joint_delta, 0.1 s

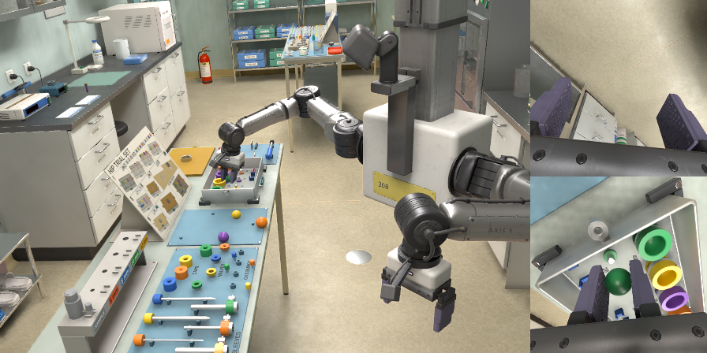R joints 82 118 -92 112 82 -75 -34, 223 -670 90, 9 -15 -98, 49 -85 17, 26. L joints 117 57 -104 95 105 -97 37, 524 358 263, 0 0 -100, 0 -100 0, 94. Torso joints 291. Base. Camera 1147 779 864, -55 -73 -42, -77 63 -8

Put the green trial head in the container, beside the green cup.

R501514453493485545481491 L500499500499500500500500 B500500500
